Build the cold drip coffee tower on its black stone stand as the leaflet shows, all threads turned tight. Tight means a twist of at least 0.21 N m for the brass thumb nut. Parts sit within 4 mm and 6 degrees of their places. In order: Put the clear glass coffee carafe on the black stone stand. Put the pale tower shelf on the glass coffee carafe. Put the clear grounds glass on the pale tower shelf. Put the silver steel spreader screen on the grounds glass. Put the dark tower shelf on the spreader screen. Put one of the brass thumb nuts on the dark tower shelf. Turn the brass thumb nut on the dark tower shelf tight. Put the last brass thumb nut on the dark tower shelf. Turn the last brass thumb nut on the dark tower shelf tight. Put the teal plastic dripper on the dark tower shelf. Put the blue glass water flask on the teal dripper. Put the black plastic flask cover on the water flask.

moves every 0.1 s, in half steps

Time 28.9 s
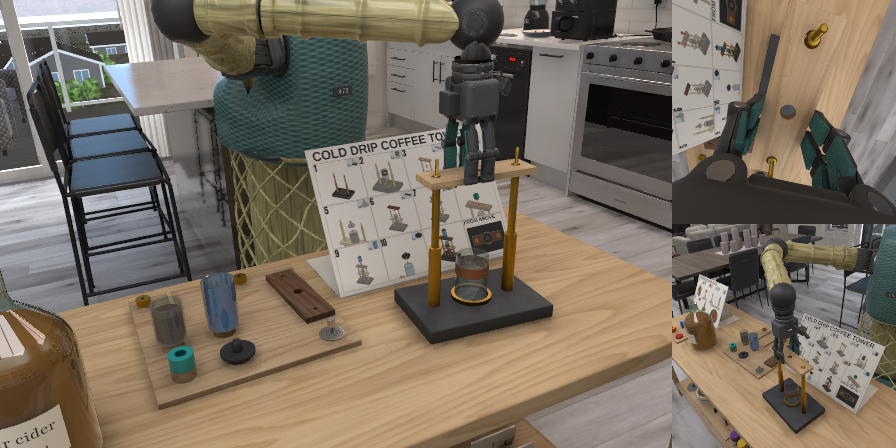C522 R551578484499600501530501405057e435509515

R498580500502500500500
R498582500
R498580500
R498570500
R498558500
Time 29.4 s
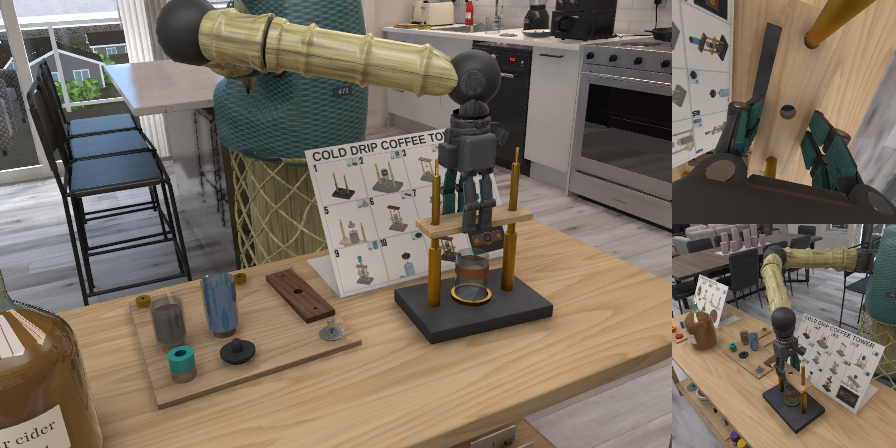C522 R551598484499600502530502405057e436517513

R498540500e502524496
R498526500
R498514500
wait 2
R498500500500500502500
hold
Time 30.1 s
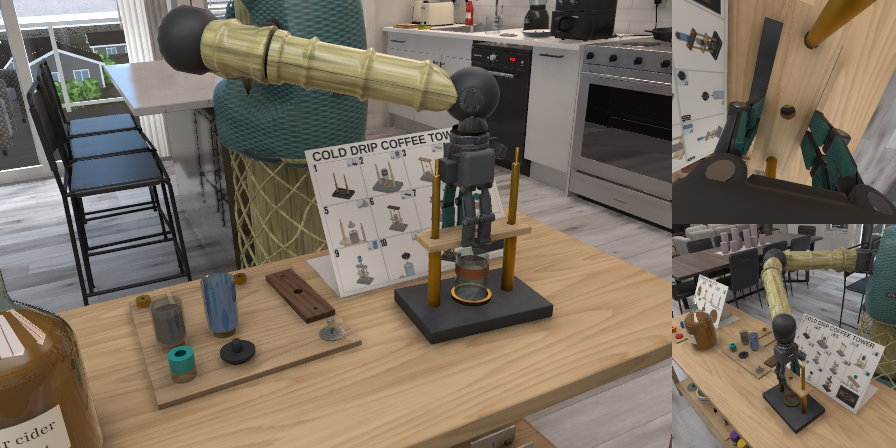C522 R551603484499600502530502405057e437521513

R498504500
R500508500
R500510500
R500508500
hold
hold
